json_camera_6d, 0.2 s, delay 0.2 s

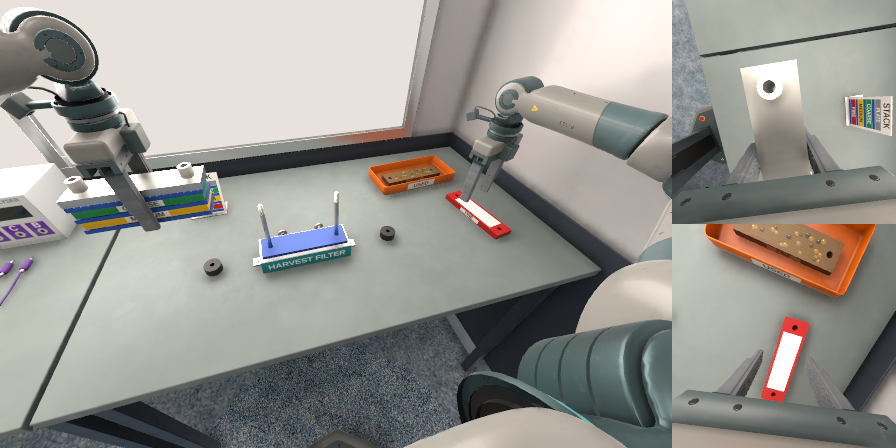R 400 -92 750, 0 72 69, 84 -37 39, 77. L -338 -23 489, 0 73 69, -26 -66 70, 59. Base. Head -26 43. Camera 518, 0 -73 -69
{"right": {"position": [0.400, -0.092, 0.750], "rotation": [-0.536, -0.583, 0.611, 0.844, -0.370, 0.388], "gripper": 0.077}, "left": {"position": [-0.338, -0.023, 0.489], "rotation": [-0.966, 0.177, -0.189, -0.259, -0.662, 0.703], "gripper": 0.059}, "base": [0.000, 0.000, 0.000], "head": [-0.457, 0.752]}

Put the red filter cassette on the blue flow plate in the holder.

{"right": {"position": [0.415, -0.078, 0.735], "rotation": [-0.397, -0.632, 0.666, 0.918, -0.272, 0.289], "gripper": 0.077}, "left": {"position": [-0.339, -0.027, 0.485], "rotation": [-0.966, 0.176, -0.189, -0.259, -0.663, 0.703], "gripper": 0.048}, "base": [0.000, 0.000, 0.000], "head": [-0.456, 0.752]}
